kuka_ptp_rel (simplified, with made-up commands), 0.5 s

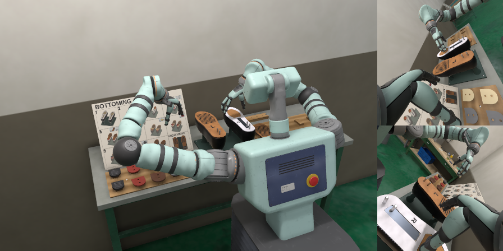R joints 98 48 -41 102 -107 98 137, 489 -14 201, 3 1 -100, 0 100 1, 81, tips 12 -10 103, 18 88 104, 3 88 105. L joints 67 110 -18 115 -74 87 138, 436 286 249, 0 0 -100, -58 82 0, 81, tips 13 10 103, 18 -89 104, 3 -90 105. Torso joints 119. Base. Camera -710 601 913, 82 -27 -51, -33 -94 -4

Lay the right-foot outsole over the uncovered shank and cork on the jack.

R: PTP_REL {A1 -11.83, A2 16.48, A3 7.63, A4 5.51, A5 7.73, A6 3.17, A7 -12.67}
L: PTP_REL {A1 -0.03, A2 -0.09, A3 -0.03, A4 -0.05, A5 -0.08, A6 0.02, A7 -0.02}
